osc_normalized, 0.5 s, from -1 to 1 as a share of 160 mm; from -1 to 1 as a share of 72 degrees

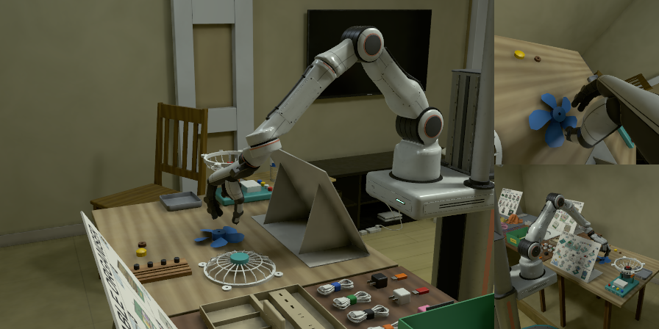R 704 -42 72, -5 -11 -99, 56 -83 6, 51, tips 21 30 176, 33 103 178, 9 103 178, -14 57 94, -30 55 85. Base. Camera 1097 1403 631, -29 -92 -26, -95 31 -1

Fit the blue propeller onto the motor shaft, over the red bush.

[0.161, 0.069, -0.219, 0.000, 0.000, 0.000, 0.24, 0.000, 0.000, 0.000, 0.000, 0.000, 0.000, 0.000, 0.000, 0.000, 0.000, 0.000, 0.000, 0.000, 0.000, 0.000, 0.000, 0.000, 0.000]
